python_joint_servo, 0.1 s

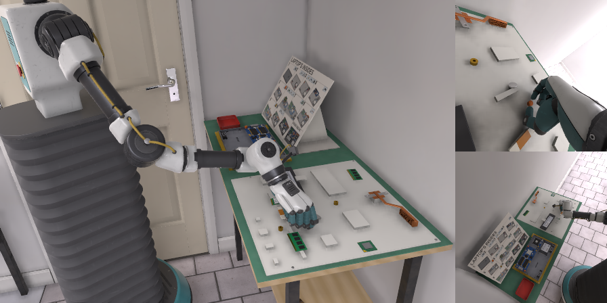R joints 9 37 61 -4 -65 83, 371 -649 0, 1 -6 -100, 9 -99 7, 8, tips 18 31 107, 18 64 108, 6 43 74, -10 40 66, -22 39 59. Torso joints 436. Base. Camera -204 -1194 642, 49 74 -46, 81 -58 -7
arm.servo_j([0.154, 0.643, 1.068, -0.078, -1.127, 1.445])
arm.gripper.move(0.008)
arm.move_thumb(0.018, 0.031, 0.107)
arm.move_index(0.018, 0.064, 0.108)
arm.move_middle(0.006, 0.043, 0.074)
arm.move_ring(-0.010, 0.040, 0.066)
arm.move_little(-0.022, 0.039, 0.059)
torso.move(0.436)
base.move(0.000, 0.000, 0.000)

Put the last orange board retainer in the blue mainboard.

arm.servo_j([0.166, 0.632, 1.032, -0.093, -1.099, 1.448])
arm.move_middle(0.006, 0.044, 0.074)
arm.move_little(-0.021, 0.039, 0.059)
